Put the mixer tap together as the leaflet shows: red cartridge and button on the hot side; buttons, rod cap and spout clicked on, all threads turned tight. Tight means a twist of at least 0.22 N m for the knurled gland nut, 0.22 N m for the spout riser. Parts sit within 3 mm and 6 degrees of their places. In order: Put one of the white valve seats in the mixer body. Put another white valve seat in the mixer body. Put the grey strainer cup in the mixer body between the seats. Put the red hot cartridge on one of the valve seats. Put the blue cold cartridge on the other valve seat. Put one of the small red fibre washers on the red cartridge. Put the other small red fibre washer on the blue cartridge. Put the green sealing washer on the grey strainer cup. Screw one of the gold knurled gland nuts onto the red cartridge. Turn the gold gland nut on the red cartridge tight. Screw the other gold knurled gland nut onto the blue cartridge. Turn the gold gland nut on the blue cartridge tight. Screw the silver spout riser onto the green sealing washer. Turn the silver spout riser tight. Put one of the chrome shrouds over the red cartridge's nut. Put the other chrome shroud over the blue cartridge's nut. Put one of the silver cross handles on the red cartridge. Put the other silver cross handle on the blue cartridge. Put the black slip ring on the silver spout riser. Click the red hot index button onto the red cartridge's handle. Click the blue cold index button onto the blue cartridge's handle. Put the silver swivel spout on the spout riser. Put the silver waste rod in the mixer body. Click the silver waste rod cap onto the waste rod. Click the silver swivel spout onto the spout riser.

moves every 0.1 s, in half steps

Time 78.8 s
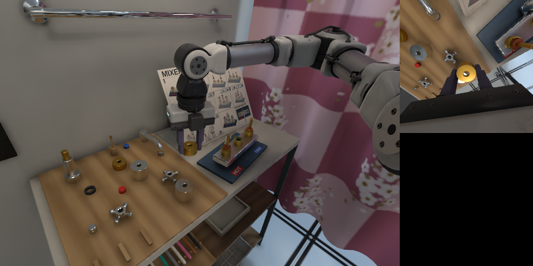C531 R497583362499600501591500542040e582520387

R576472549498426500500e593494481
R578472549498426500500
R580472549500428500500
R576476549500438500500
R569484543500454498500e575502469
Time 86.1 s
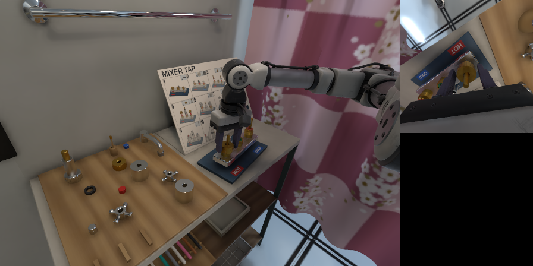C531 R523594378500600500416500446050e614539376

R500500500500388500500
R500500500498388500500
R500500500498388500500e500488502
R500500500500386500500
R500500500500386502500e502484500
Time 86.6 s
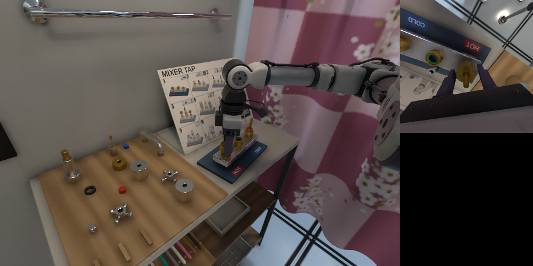C531 R524594378501600500503500400050e614535377

R500500500500388502500
R500500500500388500500
R500500500500388500500
R500500500498388500500e498488502
R500500500498388500500
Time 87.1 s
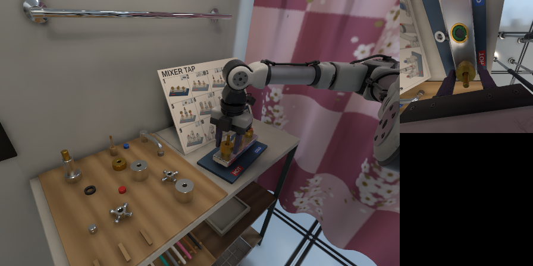C531 R523594378500600500582500443050e614533377

R500500500500388500500
R500500500500388502500e502492498
R500500500500388502500
R500500500500394502500
R500500500500434500500
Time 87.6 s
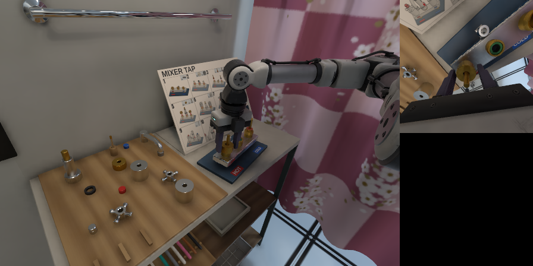C531 R523594378500600501587500549050e614531377

R500500500500476500500
hold
hold
R500500500500500500460
R500500500500500500460
R500500500500500500460
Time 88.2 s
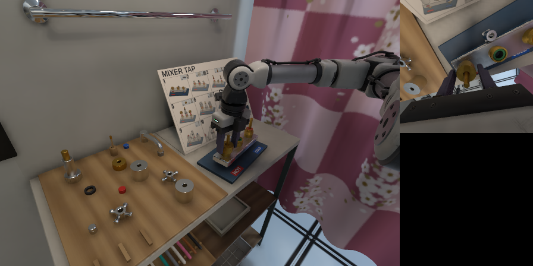C531 R523594378500600501581500559050e614531377

hold
R500500500500500500460
hold
R500500500500508500500
R500500500500546500500e496494501
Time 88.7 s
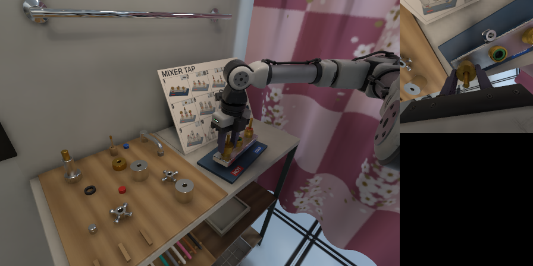C531 R523594378500600501581500558040e614531377

R500500500500588500500
R500500500500608498500
R500500500500612498500e498506502
R502500500500614498500
R502500500500614498500
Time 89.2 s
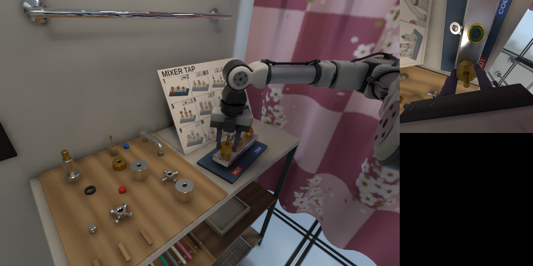C531 R523594378500600500595500468040e614533377

R502500500500612498500e496506501
R502500500500612498500
R502500500500612498500e496504501
R504500499500614498500
R504500499500614498500
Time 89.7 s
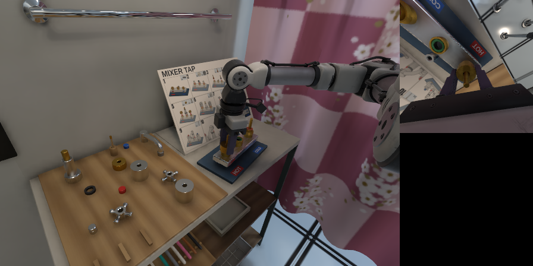C531 R523594378500600500521500402040e614535377

R504500499500612498500e502508498
R502500498500612498500
R502500498500612498500e500506500
R503500496500614498500
R503500496500614498500e502512498
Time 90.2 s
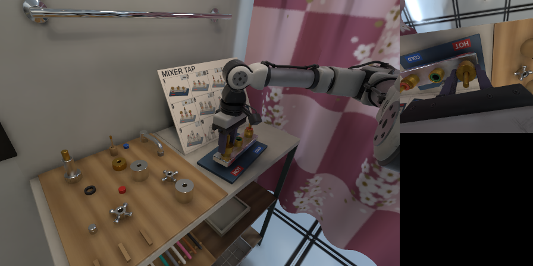C531 R523594379500600500426500433040e614538377

R503500496500612498500
R503500496500612498500e498508500
R503500496500612498500
R501500496500612498500e500508500
R501500496500612498500
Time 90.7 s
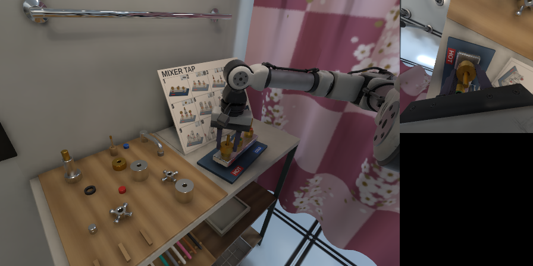C531 R523594379499600500404499529040e614541376

R501500496498612500500
R501500496498612500500e496516497
R501500496500606500500
R498500498500568498500
hold
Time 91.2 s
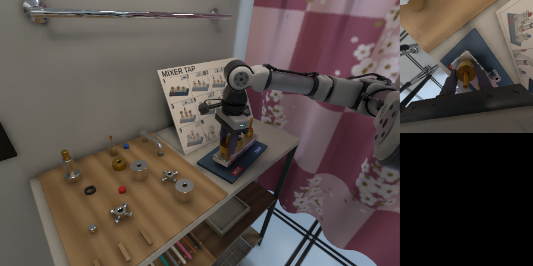C531 R524594379499600500464499593040e614545375

R498500498
hold
R498500498500500500510
hold
hold
hold
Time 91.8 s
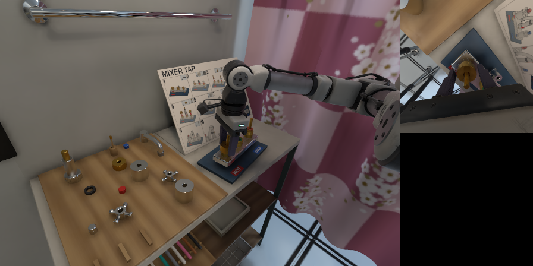C531 R523594378500600500466500594050e614545376

R500500500500492500500
R500500500498454502500e502488500
R500500500498412502500
R502500500500390500500
R500500500500388500500e504486503
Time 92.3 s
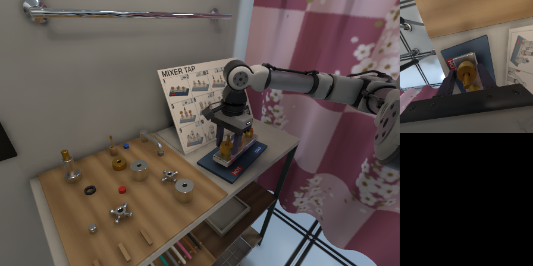C531 R523594378500600500423500563050e614543376

R500500500500388500500
R500500500498388500500e499482504
R500498500498386500500
R500500500500386502500
R500500500500388502500e502486500
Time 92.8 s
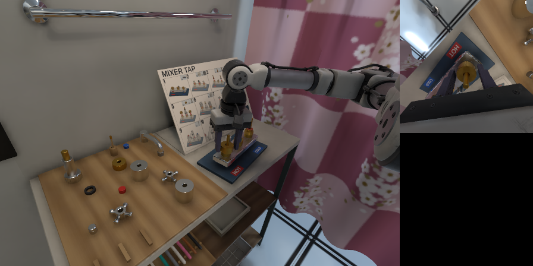C531 R523594378500600499403500475050e614540376

R500500500500388500500
R500500500500388500500
R500500500498388500500e502486502
R500500500498388500500
R500500500500388500500
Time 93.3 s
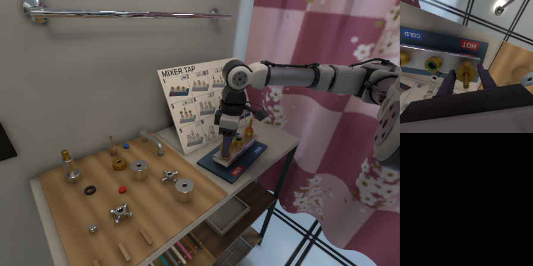C531 R523594378501600500482500402050e614536377

R500500500500388502500e500488500
R502500500500386500500
R500500500500386500500
R500500500500388500500e502490500
R500500502498388500500
